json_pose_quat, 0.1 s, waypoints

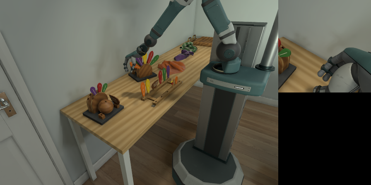R 285 -513 225, 31 -5 -95, 0 -100 6, 20, tips 15 29 124, 24 64 125, 7 65 125. Base. Camera 1000 197 653, -64 -57 -52, -63 77 -7
{"arm": {"position": [0.285, -0.513, 0.225], "rotation": [0.028, 0.988, 0.005, 0.155], "gripper": 0.020, "thumb": [0.015, 0.029, 0.124], "index": [0.024, 0.064, 0.125], "middle": [0.007, 0.065, 0.125]}, "base": [0.000, 0.000, 0.000]}

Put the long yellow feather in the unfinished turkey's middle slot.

{"arm": {"position": [0.215, -0.474, 0.199], "rotation": [0.013, 0.994, 0.004, 0.105], "thumb": [0.015, 0.029, 0.125], "index": [0.024, 0.065, 0.125]}, "base": [0.001, 0.000, -0.001]}
